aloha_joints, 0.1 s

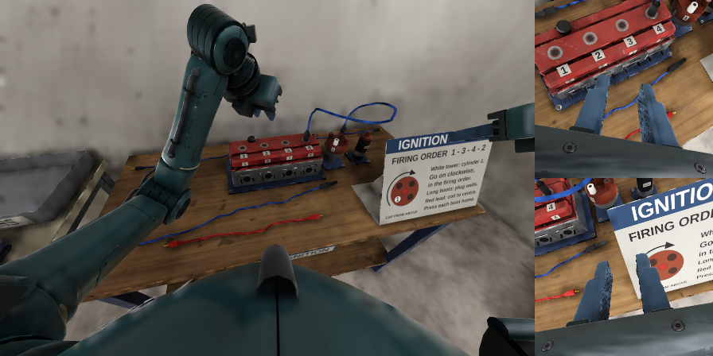R joints 104 95 -83 123 85 -66 21, 443 -394 373, 69 11 -71, 16 -99 0, 25. L joints 59 1 -30 107 26 -115 23, 523 26 375, 59 -25 -77, -41 -91 -2, 29. Torso joints 453. Base. Head 2 47. Camera 109 2 581, 69 3 -73, 4 -100 0
[1.026, 0.019, -0.519, 1.868, 0.461, -2.011, 0.394, 0.26, 1.809, 1.664, -1.455, 2.150, 1.480, -1.145, 0.366, 0.23, 0.453, 0.000, 0.000, 0.000, 0.039, 0.812]

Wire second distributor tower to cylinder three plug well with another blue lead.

[1.025, 0.020, -0.518, 1.869, 0.462, -2.011, 0.394, 0.26, 1.810, 1.663, -1.455, 2.151, 1.479, -1.147, 0.368, 0.23, 0.453, -0.008, 0.030, -0.029, 0.040, 0.812]
